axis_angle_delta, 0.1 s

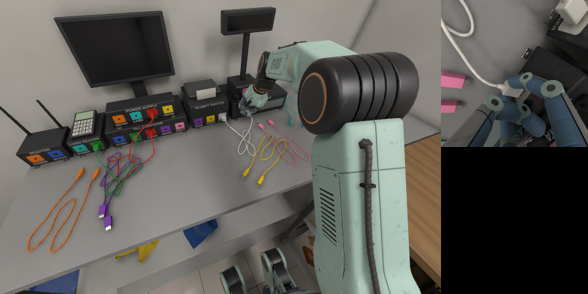R 641 -157 41, 38 2 -92, 92 1 38, 24, tips 0 27 100, 14 -8 141, -14 -8 141. Base. Head -21 47. Camera 88 182 491, 64 -24 -73, -35 -94 0

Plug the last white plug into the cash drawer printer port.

position: 0.5 0.0 0.0; rotation: -0.09 -1.00 0.02 0.4; gripper: 0.9; index: -2.4 0.6 -0.9; middle: 2.4 0.6 -1.0
base: 0.0 0.0 0.0
